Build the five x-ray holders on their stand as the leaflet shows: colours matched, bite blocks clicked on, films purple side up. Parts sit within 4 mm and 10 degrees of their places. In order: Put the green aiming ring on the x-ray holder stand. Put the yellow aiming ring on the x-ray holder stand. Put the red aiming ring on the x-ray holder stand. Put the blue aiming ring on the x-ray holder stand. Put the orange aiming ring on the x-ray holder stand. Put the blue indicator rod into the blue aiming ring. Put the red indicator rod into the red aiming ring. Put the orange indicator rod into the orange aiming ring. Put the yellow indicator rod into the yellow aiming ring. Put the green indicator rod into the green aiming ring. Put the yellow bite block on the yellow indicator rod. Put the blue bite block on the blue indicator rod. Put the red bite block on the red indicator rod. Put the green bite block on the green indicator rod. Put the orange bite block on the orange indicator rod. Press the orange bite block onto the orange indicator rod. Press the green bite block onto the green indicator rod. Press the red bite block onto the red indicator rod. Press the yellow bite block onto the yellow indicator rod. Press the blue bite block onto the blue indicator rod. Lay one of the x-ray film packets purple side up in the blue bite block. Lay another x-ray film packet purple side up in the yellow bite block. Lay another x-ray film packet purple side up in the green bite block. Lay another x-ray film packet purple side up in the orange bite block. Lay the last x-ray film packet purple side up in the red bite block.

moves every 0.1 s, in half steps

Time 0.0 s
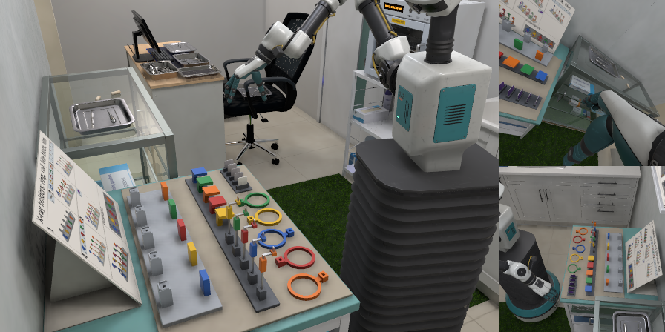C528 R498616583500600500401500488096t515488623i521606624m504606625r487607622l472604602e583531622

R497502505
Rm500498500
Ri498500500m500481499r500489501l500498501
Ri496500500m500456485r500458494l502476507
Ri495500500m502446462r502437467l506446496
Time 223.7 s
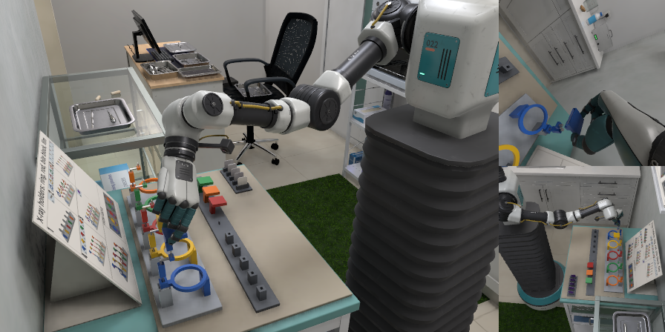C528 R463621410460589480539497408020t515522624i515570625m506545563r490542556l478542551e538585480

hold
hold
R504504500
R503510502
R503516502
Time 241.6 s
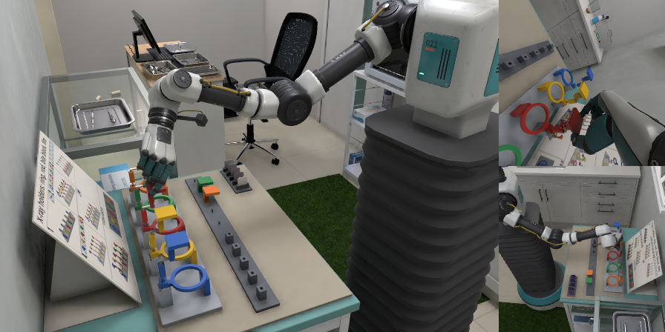C528 R444624457458588477540495408020t516522624i516570625m507545563r490543556l478542551e527593511

hold
R503500499
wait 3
Rt501507499i501493499
Rt501500500i500499500
Rt500498500i500502500
Rt500496500i500504500
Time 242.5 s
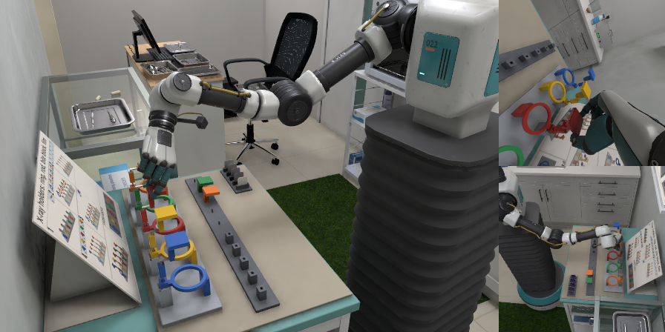C528 R444625457458588477540495408022t516521624i515571626m507545563r490543556l478542551e527594511

Rt500495500i500506500m500499503r500499502l500499501
Rm500500506r500496504l501497503
Rt500499500m500500506r500499505l501498505
Rm500500506r500499503
Rm500499505r500501504
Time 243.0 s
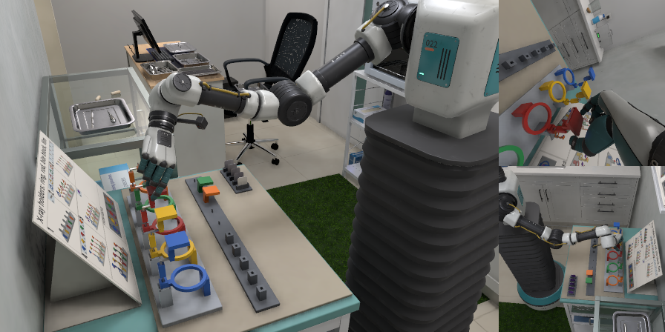C528 R444626457458588477540495408029t516517624i515577626m507544570r490541561l479539556e527594511

Rt499500500l500500502
Rm500500502r500500503
Rl500500502
Rr500500502
R503492499r500500502l500500502
R504476500r500499501
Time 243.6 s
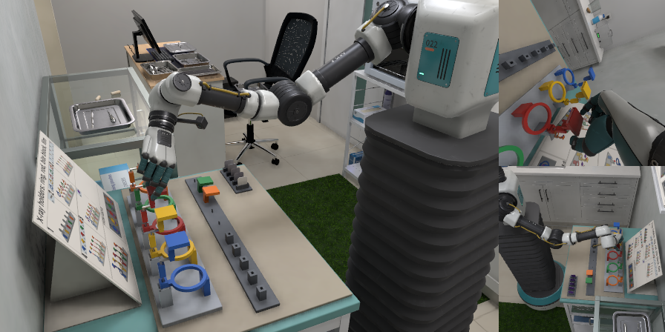C528 R444625457458588477540495408029t515517624i515577626m507544574r490541566l478539559e527594511

R508462510r500499501
R517460544500502504500
R530474580498502506500
R538492609497502508500
R541508616497500508500
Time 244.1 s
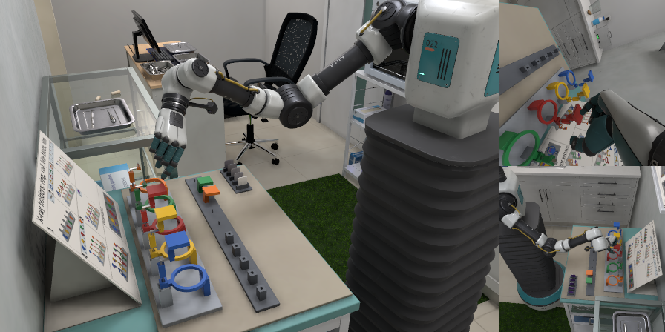C528 R449620473454586477539496408029t515517624i515577626m507544574r490540566l478539560e530601525

R542526614499500509500
R541538611499500509500
R539548603497500508500
R537556602497500508500
R537564599497500508500
